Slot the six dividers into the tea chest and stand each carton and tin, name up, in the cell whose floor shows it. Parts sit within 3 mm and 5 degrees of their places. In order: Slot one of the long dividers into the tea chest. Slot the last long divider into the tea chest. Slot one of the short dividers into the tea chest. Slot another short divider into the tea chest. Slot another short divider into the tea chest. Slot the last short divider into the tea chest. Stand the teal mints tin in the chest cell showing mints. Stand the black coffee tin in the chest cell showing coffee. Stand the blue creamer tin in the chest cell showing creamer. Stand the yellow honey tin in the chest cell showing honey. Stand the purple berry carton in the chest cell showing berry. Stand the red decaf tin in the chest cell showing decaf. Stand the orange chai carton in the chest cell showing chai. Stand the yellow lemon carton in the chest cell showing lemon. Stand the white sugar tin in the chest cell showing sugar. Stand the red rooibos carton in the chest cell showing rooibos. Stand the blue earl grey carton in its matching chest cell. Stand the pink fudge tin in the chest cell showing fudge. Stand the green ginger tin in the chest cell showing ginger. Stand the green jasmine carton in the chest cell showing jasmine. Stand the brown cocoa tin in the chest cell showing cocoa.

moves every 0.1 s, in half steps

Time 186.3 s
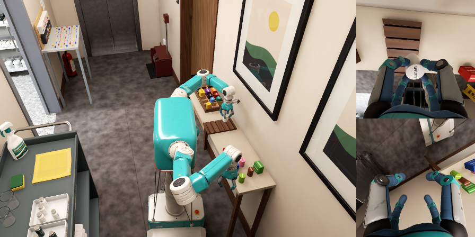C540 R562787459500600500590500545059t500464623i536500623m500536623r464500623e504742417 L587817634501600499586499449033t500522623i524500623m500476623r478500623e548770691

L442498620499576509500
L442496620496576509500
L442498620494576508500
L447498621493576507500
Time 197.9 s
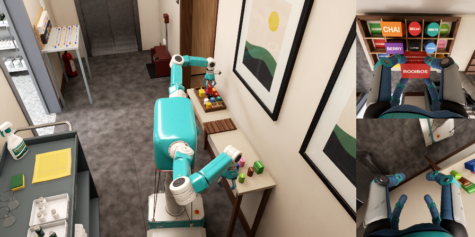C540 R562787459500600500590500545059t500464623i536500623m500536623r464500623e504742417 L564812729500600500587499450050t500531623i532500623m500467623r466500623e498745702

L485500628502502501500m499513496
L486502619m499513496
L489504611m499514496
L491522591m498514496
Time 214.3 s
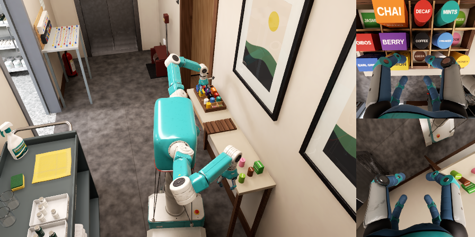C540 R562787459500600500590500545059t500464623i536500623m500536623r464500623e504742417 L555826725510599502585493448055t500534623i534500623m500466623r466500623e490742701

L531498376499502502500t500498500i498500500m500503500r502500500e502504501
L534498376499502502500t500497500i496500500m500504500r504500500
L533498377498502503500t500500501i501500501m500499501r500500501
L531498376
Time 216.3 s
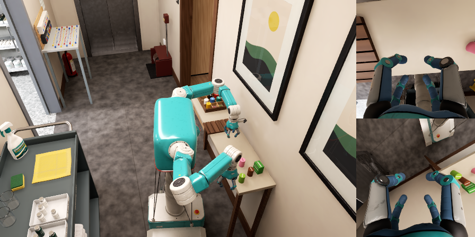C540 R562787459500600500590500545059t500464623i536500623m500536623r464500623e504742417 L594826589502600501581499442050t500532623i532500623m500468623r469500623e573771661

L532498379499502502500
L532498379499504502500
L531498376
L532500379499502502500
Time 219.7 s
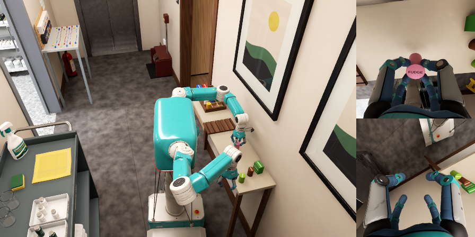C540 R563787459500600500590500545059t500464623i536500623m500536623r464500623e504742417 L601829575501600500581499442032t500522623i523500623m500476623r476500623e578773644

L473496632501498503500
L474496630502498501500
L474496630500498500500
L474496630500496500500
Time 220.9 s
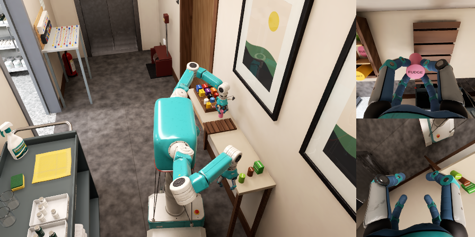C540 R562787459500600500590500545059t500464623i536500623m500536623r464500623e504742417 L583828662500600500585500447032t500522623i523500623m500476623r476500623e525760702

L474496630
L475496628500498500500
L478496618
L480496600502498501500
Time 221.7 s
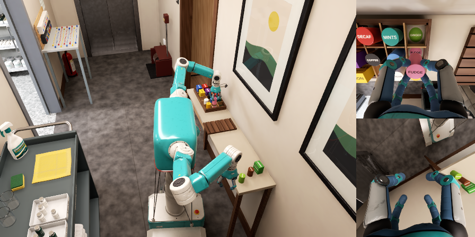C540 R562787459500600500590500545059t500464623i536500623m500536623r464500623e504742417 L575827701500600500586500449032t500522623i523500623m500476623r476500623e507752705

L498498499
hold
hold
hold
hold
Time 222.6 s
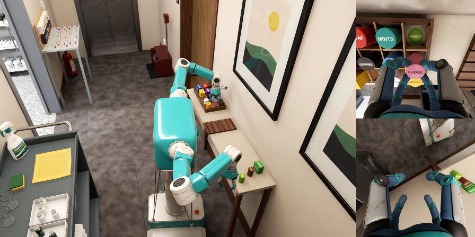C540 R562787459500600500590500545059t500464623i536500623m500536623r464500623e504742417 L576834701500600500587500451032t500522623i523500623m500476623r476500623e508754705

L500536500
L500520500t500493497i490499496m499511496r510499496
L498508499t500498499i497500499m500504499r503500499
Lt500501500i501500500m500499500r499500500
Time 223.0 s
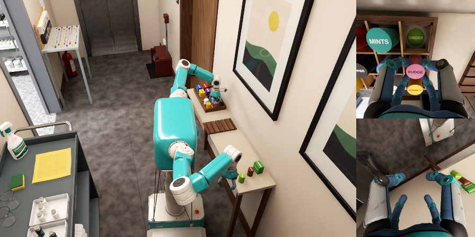C540 R562787459500600500590500545059t500464623i536500623m500536623r464500623e504742417 L576838701500600500587500451034t500523623i524500623m500476623r476500623e510756705

Lt500502500i502500500m500498500r498500500
Lt500503500i503500500m500497500r497500500
Lt500504500i504500500m500496500r496500500
Lt500504500i504500500
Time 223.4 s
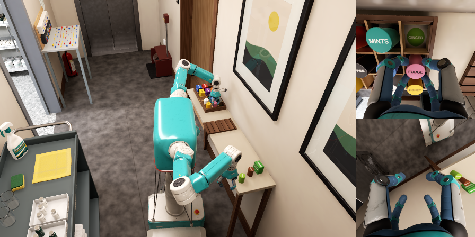C540 R562787459500600500590500545059t500464623i536500623m500536623r464500623e504742417 L576838701500600500587500451041t500527623i527500623m500472624r472500623e510756705

hold
hold
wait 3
L500482500
L498466496
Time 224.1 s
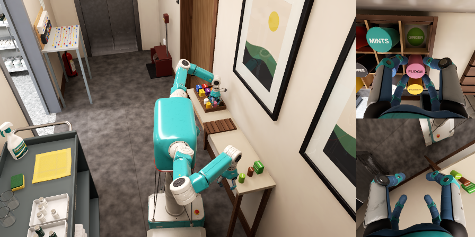C540 R562787459500600500590500545059t500464623i536500623m500536623r464500623e504742417 L576837701500600500587500451045t500529623i529500623m500471624r471500623e509756705

L486446478500510500500
L473434455500522500500
L458448430500530500500
L449470415500534500500
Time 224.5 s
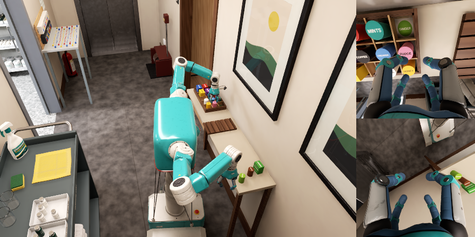C540 R562787459500600500590500545059t500464623i536500623m500536623r464500623e504742417 L570826691500600500579500439045t500529623i529500623m500471624r471500623e503750704

L451482416500532500500
L458488427500528500500
L468492447500520500500
L481494468499512502500
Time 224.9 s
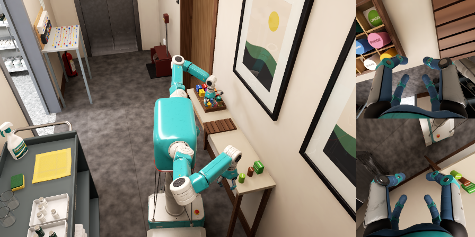C540 R562787459500600500590500545059t500464623i536500623m500536623r464500623e504742417 L562823675501600500565500424045t500529623i529500623m500471624r471500623e499746703

L492496487
L498498496
L498498499500500500500
hold
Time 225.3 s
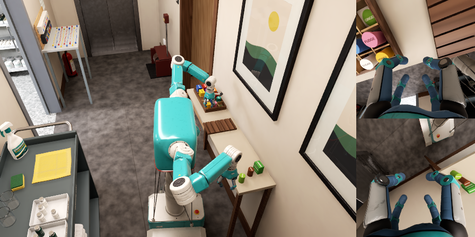C540 R562787459500600500590500545059t500464623i536500623m500536623r464500623e504742417 L561823673500600500563500422045t500529623i529500623m500471624r471500623e499746703

B499500501
B493500505
B482500515
B470499527
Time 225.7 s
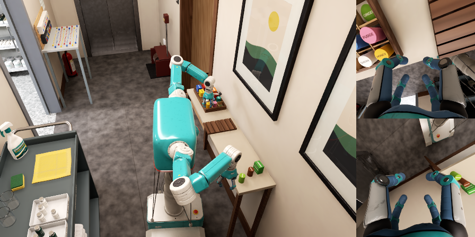C540 R561788460500600500589500546059t500464623i536500623m500536623r464500623e502742417 L556823674499600500564500423045t500529623i529500623m500471624r471500623e493746703

R490494500 L490494500 B458499537
B449500544
L497498501 B443500552
L497498501 B439500560
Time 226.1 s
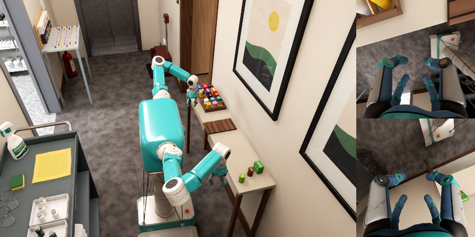C540 R549787465500600500584500555059t500464623i536500623m500536623r464500623e496743415 L521823677500600500572500431045t500529623i529500623m500471624r471500623e457746699

B438500563
B441500564
R502500501 B446500563
B454500558
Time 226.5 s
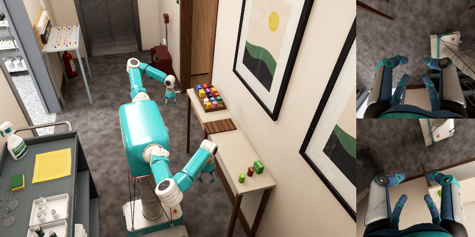C540 R536787469500600500577500564059t500464623i536500623m500536623r464500623e490743414 L484822677500600500579500439045t500529623i529500623m500471624r471500623e413746690

B464500549
B476500538
B489500525
R504498501 L506500502 B497499508
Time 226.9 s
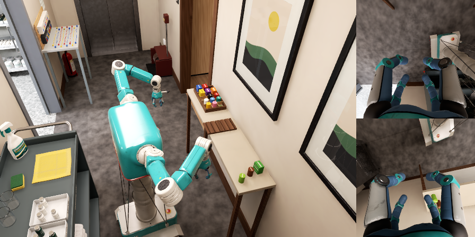C540 R530787475500600500570500572059t500464623i536500623m500536623r464500623e491743416 L458823677500600500585500448045t500529623i529500623m500471624r471500623e390746684

R504498498 L507500500 B500499492
B500499476
R495498497 L498496499 B500498460
L498496499 B500497450
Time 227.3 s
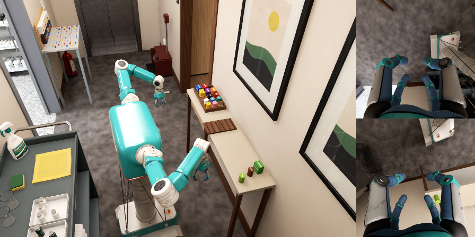C540 R526787470500600500573500568059t500464623i536500623m500536623r464500623e483742414 L465823676500600500582500443045t500529623i529500623m500471624r471500623e398746687

B500497442
R501498498 B501496433
L500498500 B501495428
B500494426
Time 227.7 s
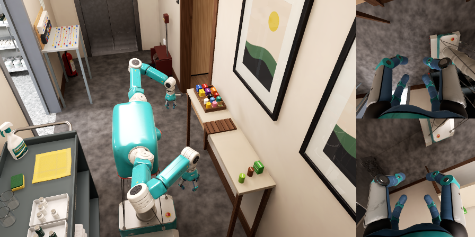C540 R511787455500600500585500553059t500464623i536500623m500536623r464500623e457742408 L488823668500600500571500429045t500529623i529500623m500471624r471500623e424747692

B500492423
B501491419
B501490421
B500488425
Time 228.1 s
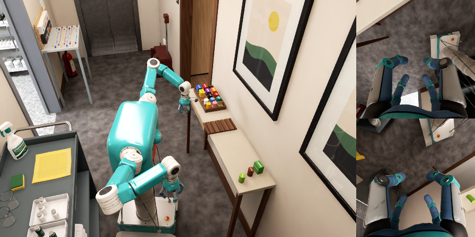C540 R488787441500600500595500532059t500464623i536500623m500536623r464500623e425742407 L515823654500600500552500415045t500529623i529500623m500471624r471500623e458747691

L500498500 B500487428
B501485431
B502483436
B503482445
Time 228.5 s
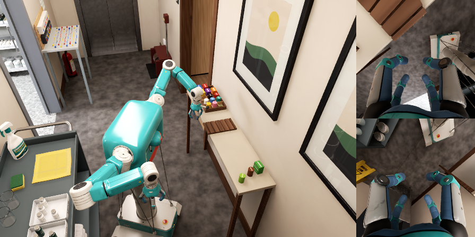C540 R468787434500600500599500515059t500464623i536500623m500536623r464500623e397742413 L533823638500600500537500407045t500529623i529500623m500471624r471500623e487747685

B503482456
L499498502 B503481469
R502498501 B503480479
L499498502 B502479491
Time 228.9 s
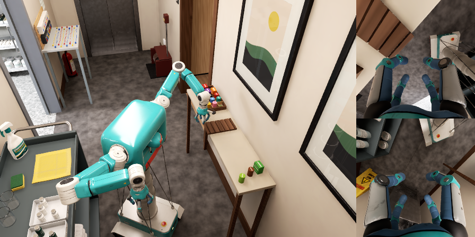C540 R454787431500600500600500502059t500464623i536500623m500536623r464500623e383742418 L545823625500600500524500403045t500529623i529500623m500471624r471500623e502747678

B505479502
B514479511
R502500497 L498498499 B526480533
R512502496 L506500499 B538481554
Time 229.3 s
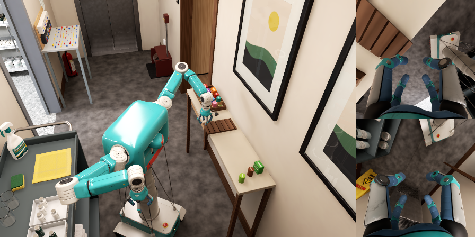C540 R457787428501600500600499501059t500464623i536500623m500536623r464500623e387742416 L550822622500600500523500403045t500529623i529500623m500471624r471500623e509746675

L506502502 B547483568
B554485578
R498498499 B561488584
L502500501 B564490588
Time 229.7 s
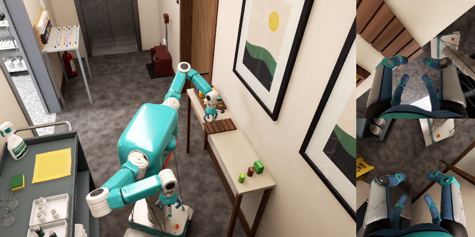C540 R494787424500600500599500514059t500464623i536500623m500536623r464500623e426742402 L560822628500600500535500406045t500529623i529500623m500471624r471500623e512746675

R508498503 B564491589
B562493587
B558496578
B551498571
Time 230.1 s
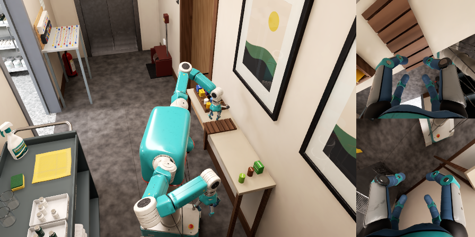C540 R538788425500600500595500530059t500464623i536500623m500536623r464500623e474743392 L569823637500600500550500414045t500529623i529500623m500471624r471500623e513746676

L501498503 B542499562
B530500545
B517502528
R490494500 L496496499
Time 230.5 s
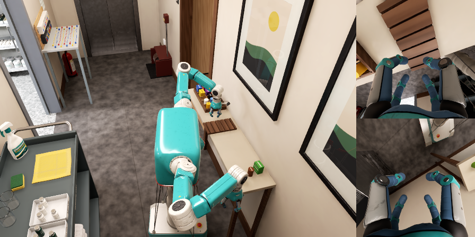C540 R564788430500600500591500541059t500464623i536500623m500536623r464500623e504743389 L569823644500600500560500420045t500529623i529500623m500471624r471500623e508746675

R488494499 L497496498
hold
hold
R503500499
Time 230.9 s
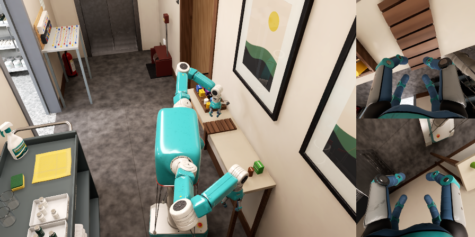C540 R564787430500600500591500542059t500464623i536500623m500536623r464500623e505742389 L569823644500600500561500421045t500529623i529500623m500471624r471500623e508746676

hold
hold
hold
hold
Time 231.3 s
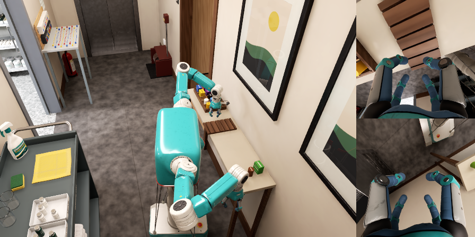C540 R564787430500600500591500542059t500464623i536500623m500536623r464500623e505742389 L569823644500600500561500421045t500529623i529500623m500471624r471500623e508746676

L502498482500496500500t500503500i502500500m500498500r497500500 B500500500
L508500460500490500500
L518504428500482500500t500502500i502500500
L523506399500476500500r499500500
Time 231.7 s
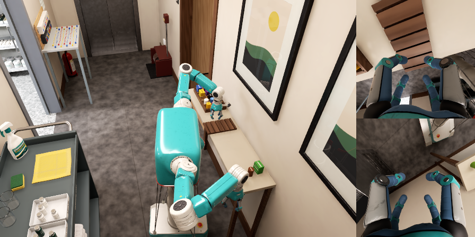C540 R564787430500600500591500542059t500464623i536500623m500536623r464500623e505742389 L571823635500600500567500426049t500532623i531500623m500469624r469500623e516751676

L526506380500472500500
L526506373500468500500
L528504371498466499500e635562454
L529506369497466501500e636550433
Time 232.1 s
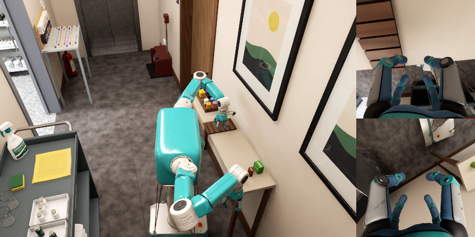C540 R564787430500600500591500542059t500464623i536500623m500536623r464500623e505742389 L577825608500600500582500442049t500532623i531500623m500469624r468500623e543765671

L529506369499468502500
L528506371500468500500
L526506370500468500500
L526506370498468499500
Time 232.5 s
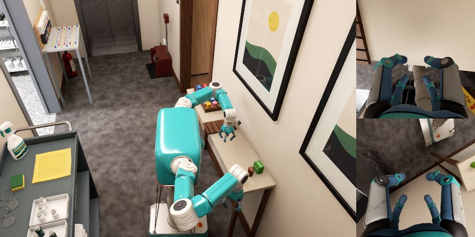C540 R564787430500600500591500542059t500464623i536500623m500536623r464500623e505742389 L584827579500600501593501464049t500532623i531500623m500469624r468500623e570774649

L526506370497468501500
L528506371499468502500
L528508371500468500500
L527506368498468499500
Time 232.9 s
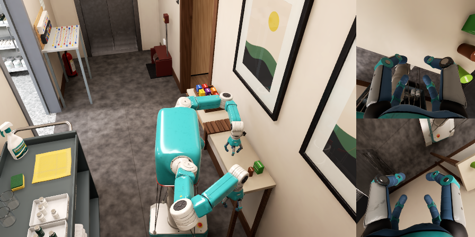C540 R564787430500600500591500542059t500464623i536500623m500536623r464500623e505742389 L591829551499600501599501488049t500532623i531500623m500469624r468500623e583778622

L526506370498468499500
L526506373500470500500
L523506385500472500500
L519504401498476499500
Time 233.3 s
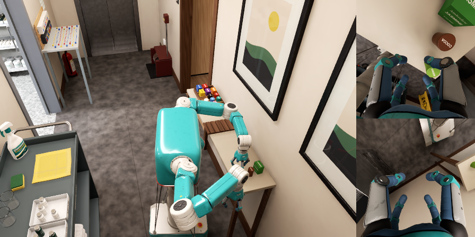C540 R564787430500600500591500542059t500464623i536500623m500536623r464500623e505742389 L597831523499600501599501511049t500532623i531500623m500469624r468500623e586779594

L515502432498484499500
L508500460498490499500
L504500481
hold
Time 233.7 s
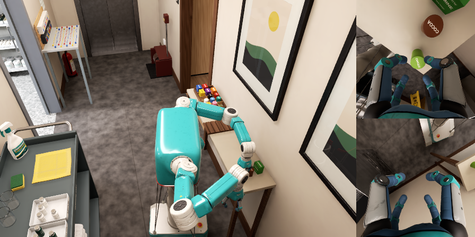C540 R564787430500600500591500542059t500464623i536500623m500536623r464500623e505742389 L600832513500600500598500520049t500532623i531500623m500469624r468500623e584778583

hold
hold
hold
L504514498500498500500
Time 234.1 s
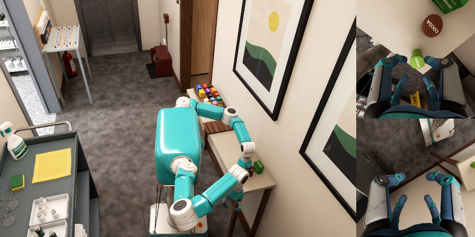C540 R564787430500600500591500542059t500464623i536500623m500536623r464500623e505742389 L600832513500600500598500520049t500532623i531500623m500469624r468500623e584778583

L506530495t500495500i495500500m500505500r504500500
L503536495500498500500t500494500m500506500r505500500
L501530498t500494500i495500500m500506500r505500500
L499516502t500494500i495500500m500506500r505500500
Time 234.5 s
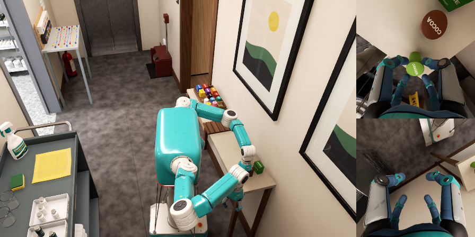C540 R564787430500600500591500542059t500464623i536500623m500536623r464500623e505742389 L601839512500600500598500521039t500526623i527500623m500474624r472500623e583782581

Lt500494500i495500500m500506500r505500500
Lt500494500i495500500m500506500r505500500
Lt500500499i499500500m500501499r505500500
Lt500496498i497500499m500505498r502500499
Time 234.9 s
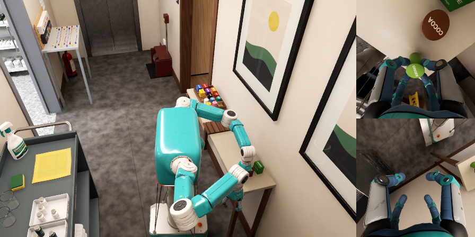C540 R564787430500600500591500542059t500464623i536500623m500536623r464500623e505742389 L601840512500600500598500521034t500523624i525500624m500476625r476500624e583782582

Lt500492497i491500497m500511496r507500497
Lt500489496i486500494m500515494r511500495
Lt500491497i489500496m500513495r509500497
L500494500
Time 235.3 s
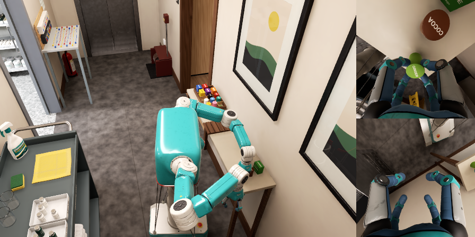C540 R564787430500600500591500542059t500464623i536500623m500536623r464500623e505742389 L601840512500600500598500521032t500523624i523500623m500477624r477500623e583782582

L499482502r509500497
L498464513
L496452545500496500500
L496448580500492500500i489500496m500513495r510500496
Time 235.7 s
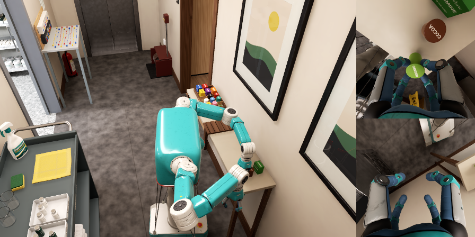C540 R564788430500600500591500542059t500464623i536500623m500536623r464500623e505742389 L600834516500600500598500522032t500523624i523500623m500477624r477500623e585779587

L495462606500490500500m500514495
L493482621500490500500t500490496i488500495m500515494r511500495
L492494625500490500500t500489495i486500494m500516493r512500495
L492496625502490501500
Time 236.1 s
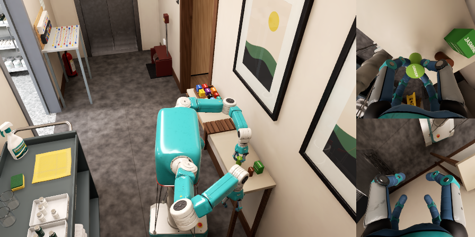C540 R564787430500600500591500542059t500464623i536500623m500536623r464500623e505742389 L599829542501600499596500530032t500522623i523500623m500477624r477500623e585778612

L492496625502490501500r512500495
L492496625500490500500t500489496
L494496626500490500500
L494496626502490501500
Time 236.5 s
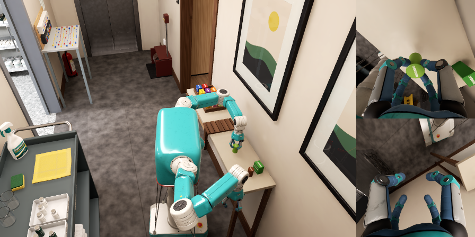C540 R564787430500600500591500542059t500464623i536500623m500536623r464500623e505742389 L597829569500600499593500537032t500522623i523500623m500477624r477500623e577777639

L492496625502490501500
L492496625500490500500
L492496625500488500500
L492496625502488501500
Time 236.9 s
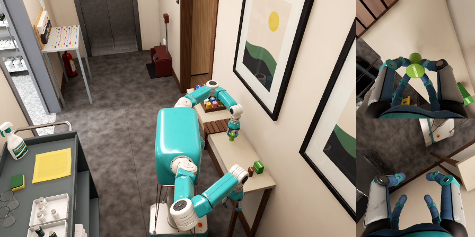C540 R564787430500600500591500542059t500464623i536500623m500536623r464500623e505742389 L596828597500600499589500545032t500522624i523500623m500477624r477500623e560773660

L495496625502490501500
L495496625501490498500
L492496625501490498500
L492496625502490501500
